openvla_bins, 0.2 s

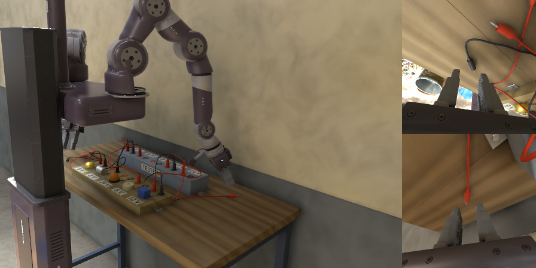R 99 169 1227, 40 85 36, -30 -25 92, 27. L -606 57 1548, -14 98 -17, 97 10 -21, 33. Base. Camera 1348, 5 -97 -25

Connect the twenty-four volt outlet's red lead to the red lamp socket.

130 137 132 133 133 112 74 128 128 128 128 128 128 91 128 128 128
